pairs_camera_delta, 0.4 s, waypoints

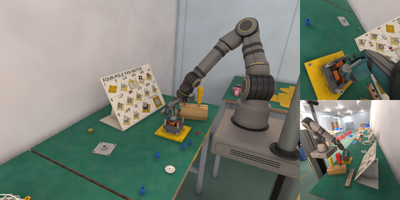R 122 88 1027, 13 92 38, -98 7 16, 24, tips 12 22 104, 21 59 105, 6 58 105. Base. Camera 577, 1 -92 -40

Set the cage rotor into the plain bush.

position x=+2 y=+3 z=+1 rotation rx=-2.4 ry=-2.8 rz=+6.6 grip=-14 thumb thumb_x=+2 thumb_y=+14 thumb_z=-4 index index_x=-2 index_y=-7 index_z=-1 middle middle_x=+0 middle_y=-6 middle_z=-2 | base forward=+0 left=+0 turn_left=+0.0
